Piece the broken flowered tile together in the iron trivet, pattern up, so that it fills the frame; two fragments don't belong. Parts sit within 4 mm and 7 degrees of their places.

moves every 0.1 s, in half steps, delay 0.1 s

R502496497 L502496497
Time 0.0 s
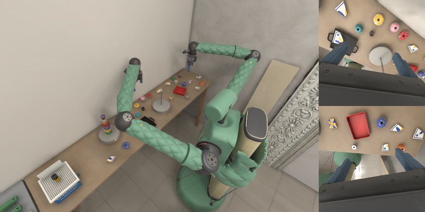C545 R571712593500600500541500591110e694667564 L451711523500600500541500591110e449674397

R502494497 L501494496
R500484497e490488510 L501484496e500494513
R500470497e489474512 L500470497e500478513
R502456497e490462510 L502456497e500466513
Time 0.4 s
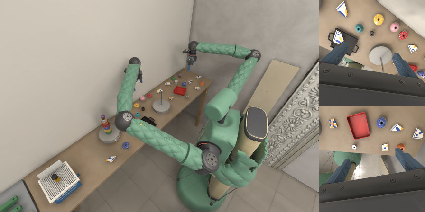C545 R571709594500600500541500591110e694664564 L451708523500600500541500591110e449671397

R502448497e490460510 L502448497e502462514
R502444497e488458509 L502446497e504460515
R501452496e489462512 L501452498e502464514
R500456497e489462512 L500456497e499466514
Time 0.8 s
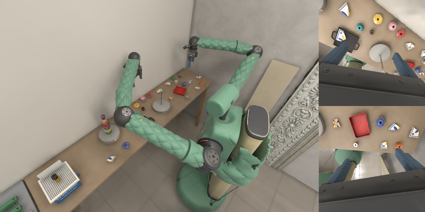C545 R571700593500600500541500591110e694657563 L451699523500600500541500591110e449664397

R500456497e490460510 L500456497e500464513
R502454497e490460510 L502456497e500464513
R504454495e490460510 L504456495e500466513
R502456497e490460510 L502456497e500466513
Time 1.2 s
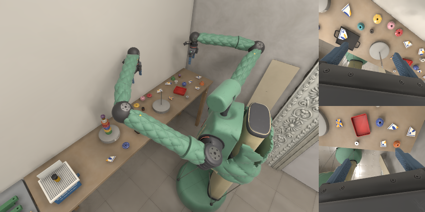C545 R571691593500600500541500591110e694648563 L451690523500600500541500591110e449655397

R500456497e489462512 L501454496e502466514
R500458497e489464512 L500456497e502466514
R501458496e489464512 L500458497e500468513
R502458497e490462510 L502460497e499468514
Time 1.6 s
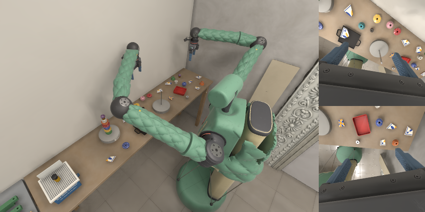C545 R571682593500600500541500591110e693640563 L451681523500600500541500591110e449646397

R502460497e490462510 L502460497e499468514
R502466497e490464513 L502466497e498468513
R501478496e490476513 L501480496e498480513
hold
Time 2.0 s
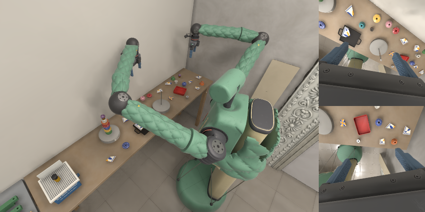C545 R571675593500600500541500591110e694630564 L451674523500600500541500591110e448636397

hold
R501496498 L501496498
hold
hold
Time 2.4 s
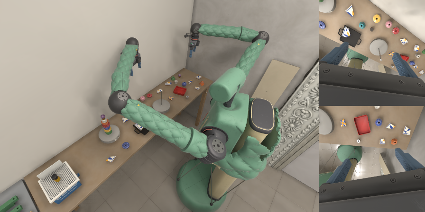C545 R571675594500600500541500591110e694630564 L451674523500600500541500591110e448637397

B500501500
B501507500
B502516500
B504526500
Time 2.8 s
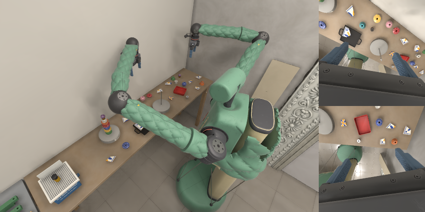C545 R570676592500600499541501591110e692630561 L450674521500600499541501591110e447636394

B505536500
B506545500
B507551500
B508557500
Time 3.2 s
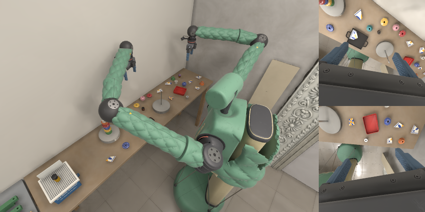C545 R561675577500600500541500591110e685629550 L440674507500600500541500591110e440637382

B508562500
B509566500
L502496497 B509568500
B510570500
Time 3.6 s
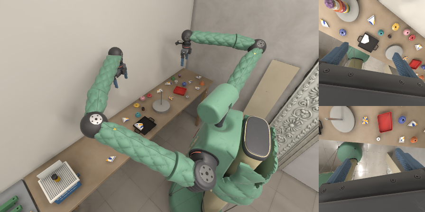C545 R545675552500600500541500591110e667630521 L425674481500600500541500591110e422636355

B509567500
B509566500
B508562500
B508557500
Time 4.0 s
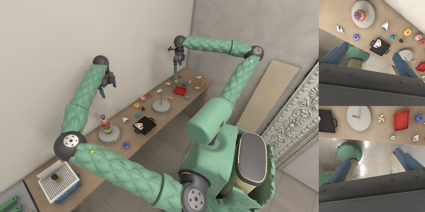C545 R529675527500600500541500591110e653630497 L409674457500600500541500591110e407636331

B507550500
B506544501
B505535500
B503526500
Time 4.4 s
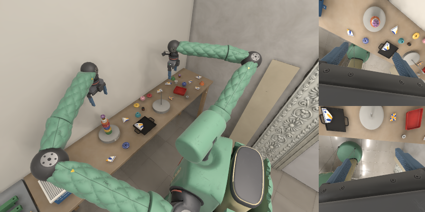C545 R519675511500600500541500591110e643630481 L399674441500600500541500591110e397636315

B502516500
hold
hold
hold
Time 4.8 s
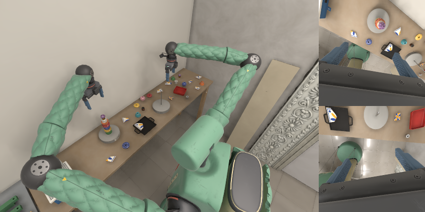C545 R517675508500600500541500591110e640630478 L397674438500600500541500591110e395636312

hold
hold
hold
hold
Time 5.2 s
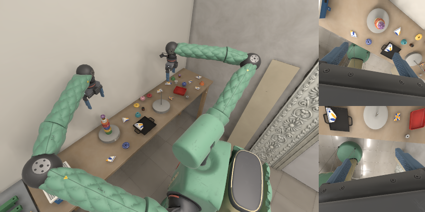C545 R517675507500600500541500591110e640630478 L397674437500600500541500591110e395636311

hold
hold
hold
L504512488500498500460
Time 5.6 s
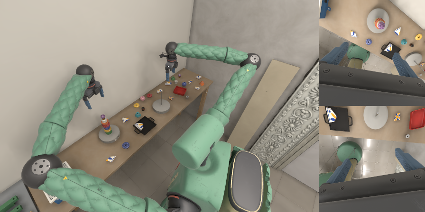C545 R517675508500600500541500591110e640630478 L397674438500600500541500591110e395636312

L505530476500496500460
L508556463502494501460
L511578453502490501472
L514598445501486498500e473540459
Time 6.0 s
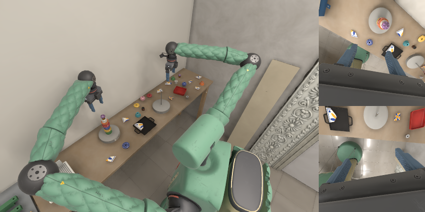C545 R517675508500600500541500591110e640630478 L398683432499600500538500593062e392639307

L518608441501484498500
L520612437500482500500
L518614436500480500500
L517612438498480499500e479548461
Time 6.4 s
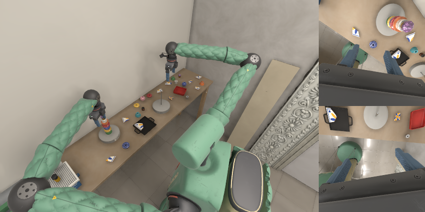C545 R517675508500600500541500591110e640630478 L402710419499600500524500597062e385650293

L517610438498480499500e483546467
L517614438500478500500e483550467
L517614438500478500500e484548465
L516614442500480500500e485552471
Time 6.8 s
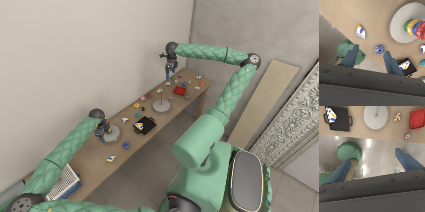C545 R517675508500600500541500591110e640630478 L405732407500600500510500599062e382657285

L514614448500482500500e485554476
L513614457501484498500e487558488
L509614464500486500500
L508602476500490500500
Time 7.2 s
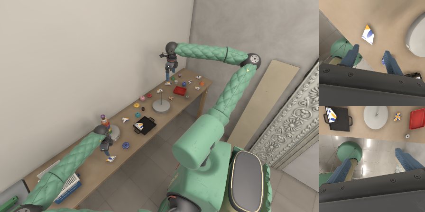C545 R517675508500600500541500591110e640630478 L408760397500600500496500600062e379671278

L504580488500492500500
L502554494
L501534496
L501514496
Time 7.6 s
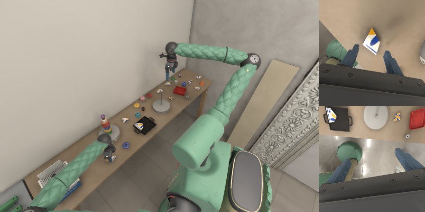C545 R517675508500600500541500591110e640630478 L408774395500600500493500600062e378679279

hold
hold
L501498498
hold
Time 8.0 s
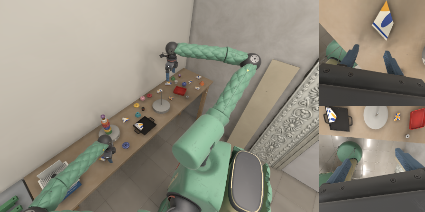C545 R517675508500600500541500591110e640630478 L408774395500600500493500600062e378679279

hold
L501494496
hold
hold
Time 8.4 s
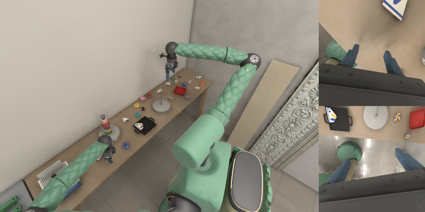C545 R517675508500600500541500591110e640630478 L408774395500600500493500600062e378679279

hold
hold
L500484497
L497466498e502484501
L482442501500498500500e504470498
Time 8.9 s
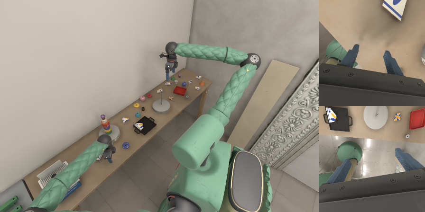C545 R517675508500600500541500591110e640630478 L408772395500600500493500600062e378678279

L462430504500494500500e505468494
L430444510500486500500e504480495
L408472513500480500500
L409500511500482500500
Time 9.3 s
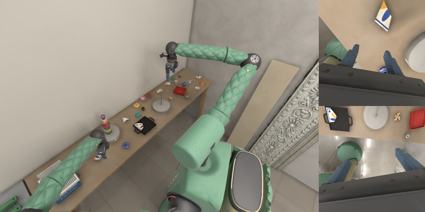C545 R517675508500600500541500591110e640630478 L397761397500600500485500599062e379672276

L431516508500490500500
L459522504502496501500
L484520501
L498512499
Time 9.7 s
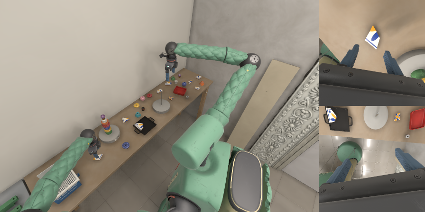C545 R517675508500600500541500591110e640630478 L384765399500600500479500598062e378676276

hold
hold
hold
L498512496
L498526493
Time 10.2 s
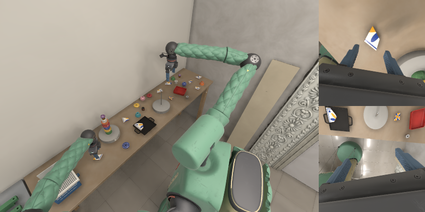C545 R517675508500600500541500591110e640630478 L384766399500600500479500598062e378677277

L498538493e498518513
L499538494e498518516
L501532496e498520513
L502520497e498520513
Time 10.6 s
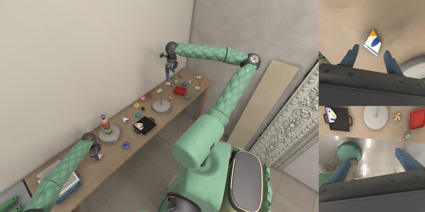C545 R517675508500600500541500591110e640630478 L383773398500600500479500598062e378679277

L501508498
hold
hold
hold
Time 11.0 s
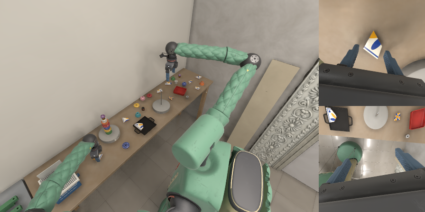C545 R517675508500600500541500591110e640630478 L383776398500600500479500598062e377681278

L501502498
L501510498
L500512497
L500508497
hold
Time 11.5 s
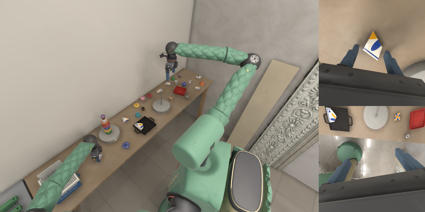C545 R517675508500600500541500591110e640630478 L383778398500600500479500598062e377682278

L502500497500500500476
hold
L502500497
hold
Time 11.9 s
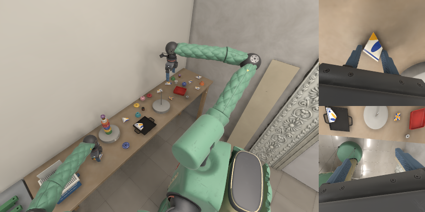C545 R517675508500600500541500591110e640630478 L383779398500600500479500598043e377683278

hold
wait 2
L503482500
L506460502
L517430510500502500500
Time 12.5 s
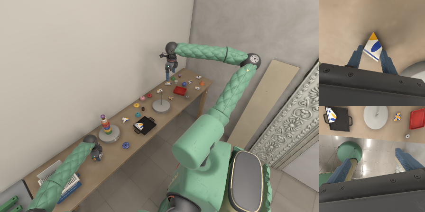C545 R517675508500600500541500591110e640630478 L384776398500600500479500598043e377681278

L534414521500504500500
L565422544500508500500e506464552
L590448563500512500500e508470579
L606472575500516500500
